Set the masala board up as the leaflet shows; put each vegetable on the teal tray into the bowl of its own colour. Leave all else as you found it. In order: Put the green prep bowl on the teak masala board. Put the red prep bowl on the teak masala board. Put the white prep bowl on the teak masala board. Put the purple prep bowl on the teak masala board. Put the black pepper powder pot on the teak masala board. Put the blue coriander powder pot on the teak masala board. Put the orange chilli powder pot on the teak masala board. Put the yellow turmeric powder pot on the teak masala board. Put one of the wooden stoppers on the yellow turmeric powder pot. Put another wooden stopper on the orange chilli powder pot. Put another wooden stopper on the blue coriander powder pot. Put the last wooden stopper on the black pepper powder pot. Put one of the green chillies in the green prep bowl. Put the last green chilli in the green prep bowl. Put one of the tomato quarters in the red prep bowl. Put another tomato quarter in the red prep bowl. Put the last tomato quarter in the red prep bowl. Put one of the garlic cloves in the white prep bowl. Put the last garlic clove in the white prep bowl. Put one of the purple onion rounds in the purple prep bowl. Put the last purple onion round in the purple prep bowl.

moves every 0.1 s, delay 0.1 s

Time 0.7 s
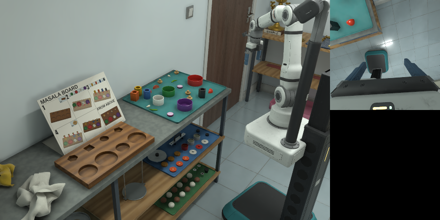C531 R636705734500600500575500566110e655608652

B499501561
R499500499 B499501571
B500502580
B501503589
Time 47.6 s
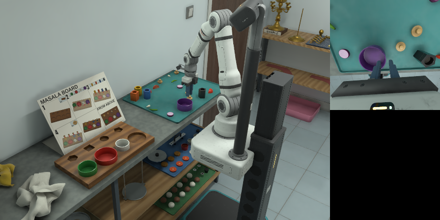C531 R538742693500600499560501580022e566612639

hold
hold
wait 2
R500508500
R500516500
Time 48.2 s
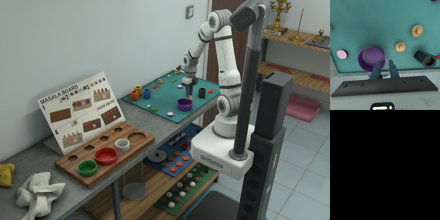C531 R538743693500600500560500580022e566612640

R500520500
R500519500
R500515499
R500510500
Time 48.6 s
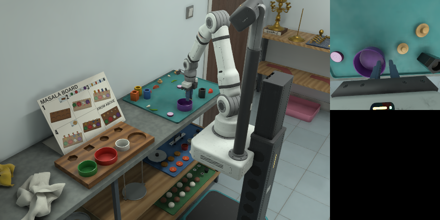C531 R538750693500600500560500580022e563615646

R500505500
hold
R500500500
R500500500500499500478
hold
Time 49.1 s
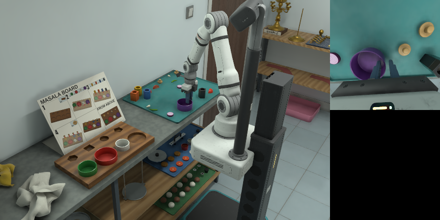C531 R538753693500600500560500580022e562616648

hold
hold
hold
hold
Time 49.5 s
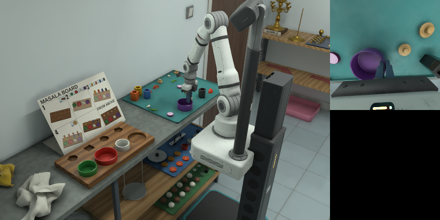C531 R538753693500600500559500580005e562616648

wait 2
R500494500
R499487499
R495482493
R489480485
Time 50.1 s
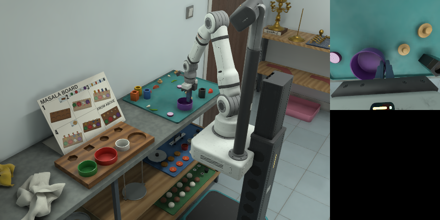C531 R538751693500600500559500580004e563615646

R478481471
R469484459
R463487451
R460490448
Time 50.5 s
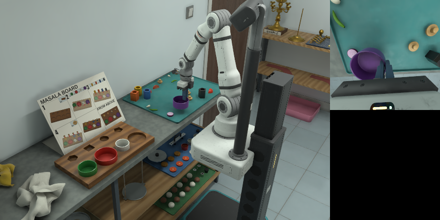C531 R529743682501600500560499580004e563611635

R459493446
R459494446
R459495446
R459495446
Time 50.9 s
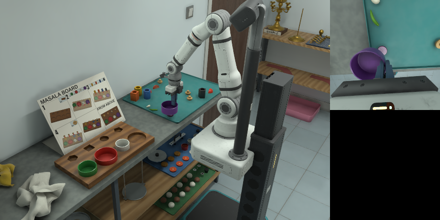C531 R512740660501600501559499580004e560609624

R459496447
R459496447
R459497446
R459498446
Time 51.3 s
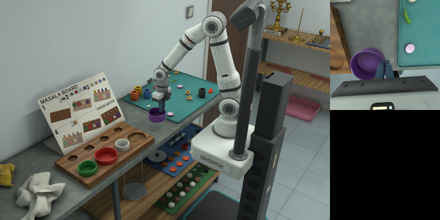C531 R495738637501600501559499580004e554610617

R459501447
R461504450
R469509459
R477513471
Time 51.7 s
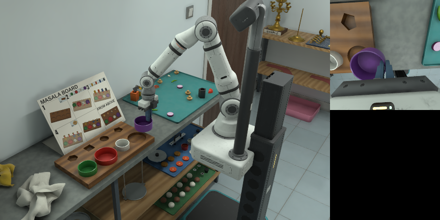C531 R478738615501600501559499580004e544613610

R487513485
R495511494
hold
R500502500
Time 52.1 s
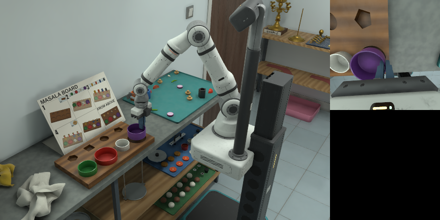C531 R472743607500600500559500580004e536617607

hold
hold
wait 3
R500500500
R500502500
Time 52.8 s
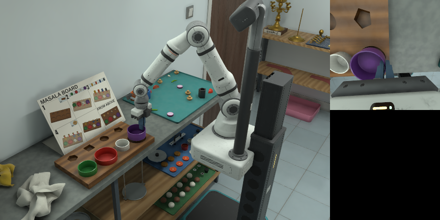C531 R472744607500600500559500580004e536617607

R500503500
R500503500
R500503500
R500504500
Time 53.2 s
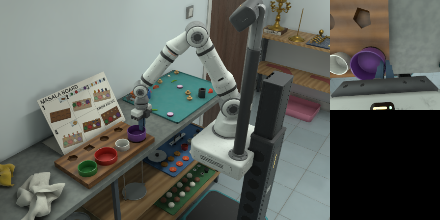C531 R472745607500600500559500580004e535617607

R500504500
R500504500
R500504500
R500505500
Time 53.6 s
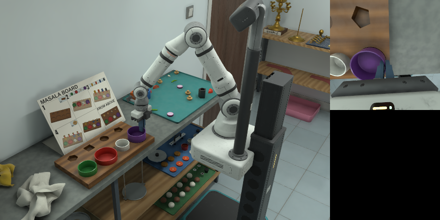C531 R472747607500600500559500580004e534618607

R500505500
R500505500
R500504500
R500504500
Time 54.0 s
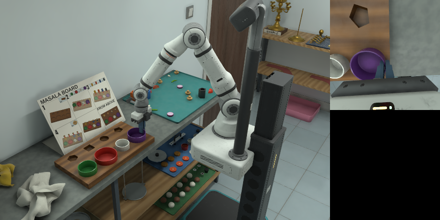C531 R472749607500600500559500580004e532619607

R500503500
hold
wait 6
R500500500500500500514
hold
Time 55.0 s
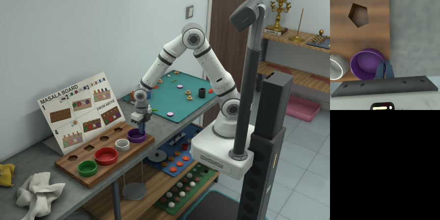C531 R472750607500600500559500580004e531620608

hold
hold
hold
hold
R501488500
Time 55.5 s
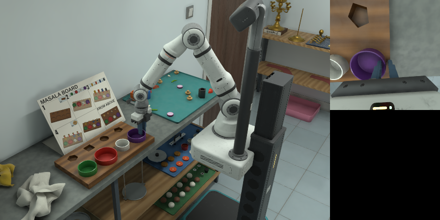C531 R472750607500600500559500580018e531620608

R502477502500500500540
R509472511500500500540
R518475522500500500540
R529480536500500500540
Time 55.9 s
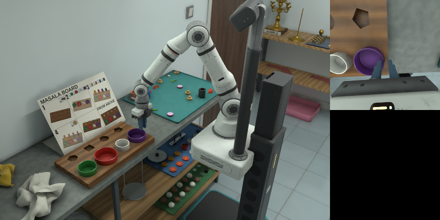C531 R473743609500600500559500580021e537616608

R537486546
R541491551
R542494553500499499500
R542495553
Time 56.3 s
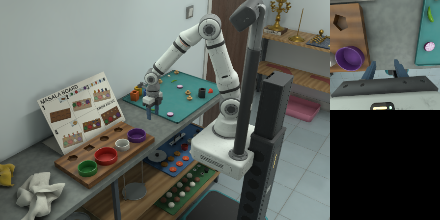C531 R487736627500600499559501580057e551611614

R542496553501499500500
R542497553501499500500
R543497554
R543497554501499499500
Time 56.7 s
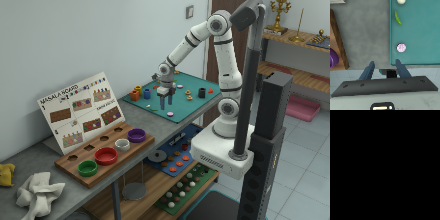C531 R505734649499600499558501581061e562608619

R543497554
R542497554501499499500
R542497554501498499500
R543497554
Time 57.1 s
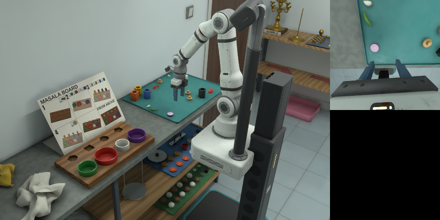C531 R523733672499600499557501582061e568608624

R543498554
R543499554501499499500
R542500554
R542502553
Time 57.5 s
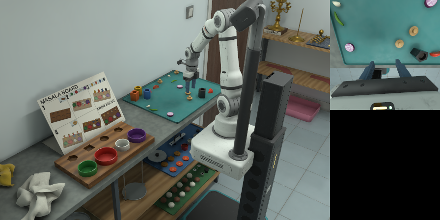C531 R541732694499600499556501583061e571609633

R540506550
R532512541
R523516530501499499500
R512514516
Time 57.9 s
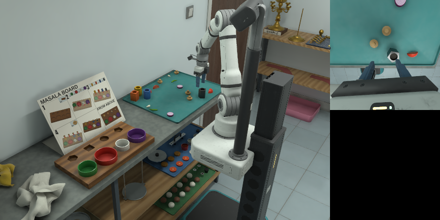C531 R558734714500600499555501583061e574614646

R504510506
R500506501
hold
hold
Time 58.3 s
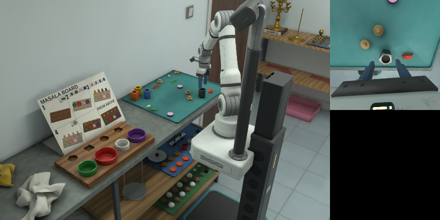C531 R561739718500600500555500584061e574616652

hold
hold
R500509501500501500500
R500519501
R499525501
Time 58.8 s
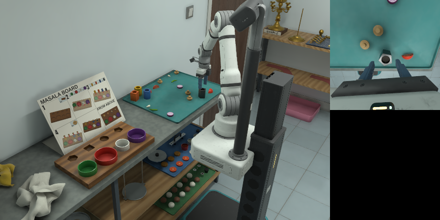C531 R561740718500600500555500584061e574616653

R500523500
R500518500
R500512500
R500506499
